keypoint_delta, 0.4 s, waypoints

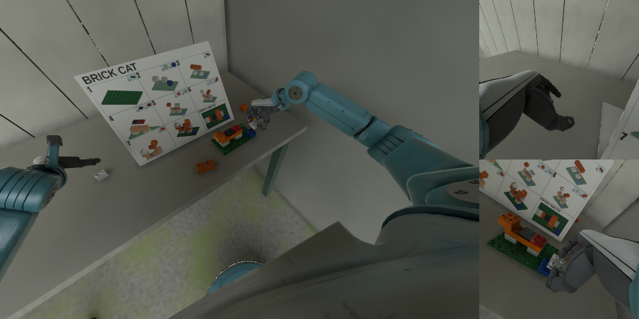R 59 430 471, -18 98 -12, -60 -1 80, 16, tips 18 24 107, 18 66 108, 6 45 63. L -463 389 276, 8 72 69, 99 -2 -10, 34, tips 15 -13 124, 15 -80 125, 7 -44 74. Base. Camera 486, 0 81 58, 100 0 0

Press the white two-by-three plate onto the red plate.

R440492493491500510509500486t500504498i501493497m500500500 L501499500504500499495500500t501500500i500499500m500500500 B500500500
